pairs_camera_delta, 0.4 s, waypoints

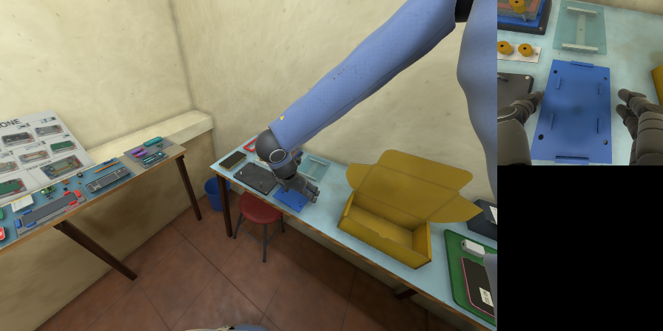R 209 103 720, 40 39 83, 78 33 -53, 133, tips 0 -78 178, 15 77 179, -15 78 179. Base. Camera 579, 0 -76 -64

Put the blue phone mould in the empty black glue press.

position x=-1 y=+5 z=+6 rotation rx=+1.0 ry=-0.6 rz=+0.9 grip=-6 thumb thumb_x=+0 thumb_y=-1 thumb_z=-1 index index_x=+0 index_y=+1 index_z=-1 middle middle_x=+0 middle_y=-1 middle_z=-1 | base forward=+0 left=+0 turn_left=+0.0
